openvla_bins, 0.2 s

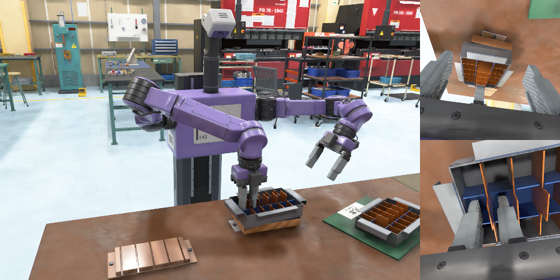R 112 189 961, -1 95 33, 93 -11 35, 24. L 355 95 1032, -52 85 7, 37 29 -88, 94. Base. Camera 560, 2 -95 -32

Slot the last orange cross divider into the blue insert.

128 128 128 128 128 128 64 128 128 128 128 128 128 255 128 128 128
